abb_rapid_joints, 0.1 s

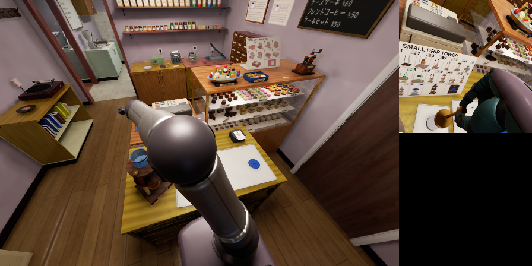R joints -53 24 -32 89 -24 51 71, 565 174 500, 1 1 -100, 84 -55 0, 2, tips 16 35 124, 17 58 126, 6 45 63, -10 43 56, -22 42 51. Torso joints 909. Base. Camera 20 130 978, 68 -22 -70, -30 -95 0
MoveAbsJ [-53.0,24.0,-32.0,89.3,-23.8,51.4,70.8], vmax, fine, tool0;
g_MoveTo 1.6;
Set_thumb [15.9,35.0,123.8];
Set_index [16.5,58.2,125.6];
Set_middle [6.4,44.8,62.6];
Set_ring [-10.2,42.7,55.6];
Set_little [-21.9,41.6,50.9];
Set_torso [908.9];
Set_base [0.0,0.0,0.0];

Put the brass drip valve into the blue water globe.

MoveAbsJ [-57.8,27.4,-30.3,82.0,-23.2,59.0,75.1], vmax, fine, tool0;
g_MoveTo 0.4;
Set_thumb [18.2,50.7,118.0];
Set_index [18.9,42.2,119.5];
Set_middle [6.3,44.3,63.2];
Set_ring [-10.4,42.9,55.3];
Set_little [-21.3,40.8,51.6];
Set_base [0.0,-0.2,0.0];
